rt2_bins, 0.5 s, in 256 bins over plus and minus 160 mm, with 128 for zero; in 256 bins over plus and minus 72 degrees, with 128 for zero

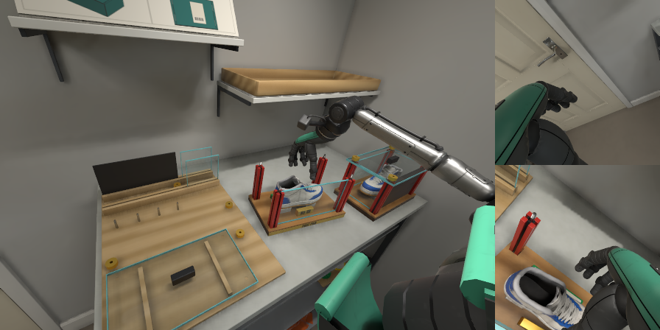R 397 -564 167, -14 3 -99, 94 -32 -14, 83, tips 15 -2 125, 22 97 126, 5 95 126, -12 70 117, -26 80 111. L 445 286 371, 0 1 -100, -100 0 0, 96, tips 15 12 123, 21 -106 124, 4 -106 125, -13 -107 122, -28 -104 102. Base. Head -42 26. Camera 128 -61 492, 61 -60 -52, -66 -75 9

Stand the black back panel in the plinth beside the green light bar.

0 128 128 128 128 128 128 0 128 125 127 128 131 128 129 132 128 129 119 102 130 111 93 128 128 128 128 128 128 0 128 128 128 128 128 128 128 128 128 128 128 128 128 128 128 128 128 128 128 128
